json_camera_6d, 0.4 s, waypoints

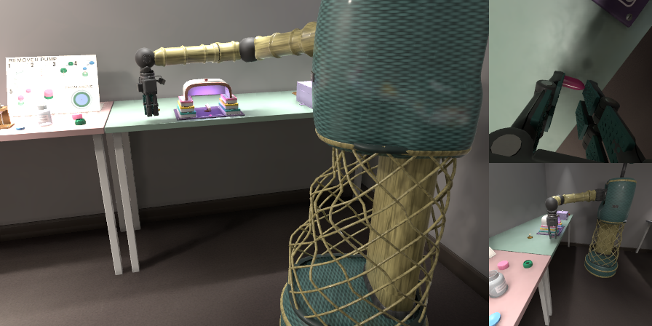R -418 -233 1694, 2 93 37, 48 32 -82, 28. Base. Camera 1233, -1 -93 -36
{"arm": {"position": [-0.418, -0.233, 1.694], "rotation": [0.877, -0.196, 0.439, 0.480, 0.317, -0.818], "gripper": 0.028}, "base": [0.000, 0.000, 0.000]}

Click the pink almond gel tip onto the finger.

{"arm": {"position": [-0.447, -0.309, 1.823], "rotation": [0.587, -0.310, 0.748, 0.809, 0.190, -0.556], "gripper": 0.025}, "base": [0.000, 0.000, 0.000]}
